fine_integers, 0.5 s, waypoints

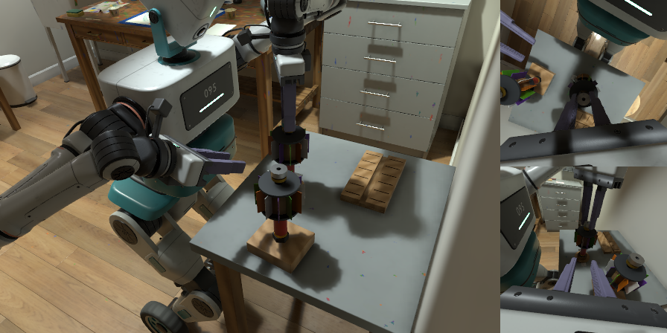R 305 -157 183, 21 81 -54, 97 -25 1, 36. L 350 13 197, 0 0 -100, -57 82 0, 29. Base. Camera 686 -653 652, -44 65 -61, 86 51 -7
30513,-15708,18271,-18489,-14391,-10103,3554,34960,1290,19736,-9307,30005,-35,2890,0,0,0

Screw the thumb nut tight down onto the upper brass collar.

30508,-15705,18263,-18489,-14389,-10102,3554,34990,1295,19742,8292,30305,-44,27,3,-2,-3
